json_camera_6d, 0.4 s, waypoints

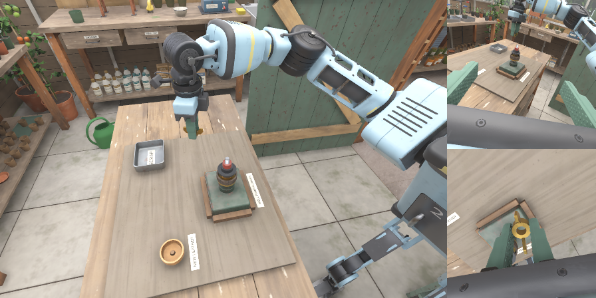R -82 -49 608, 1 72 70, 12 -69 71, 22. L 308 244 200, -57 -54 62, 82 -40 41, 110. Base. Camera 604, 1 -70 -71
{"right": {"position": [-0.082, -0.049, 0.608], "rotation": [-0.993, -0.077, 0.093, 0.120, -0.691, 0.713], "gripper": 0.022}, "left": {"position": [0.308, 0.244, 0.200], "rotation": [-0.033, -0.742, -0.669, 0.820, -0.403, 0.407], "gripper": 0.110}, "base": [0.000, 0.000, 0.000]}

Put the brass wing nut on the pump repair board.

{"right": {"position": [-0.116, -0.017, 0.681], "rotation": [-0.993, -0.084, 0.085, 0.119, -0.693, 0.711], "gripper": 0.000}, "left": {"position": [0.308, 0.244, 0.200], "rotation": [-0.033, -0.742, -0.669, 0.820, -0.403, 0.407], "gripper": 0.110}, "base": [0.000, 0.000, 0.000]}
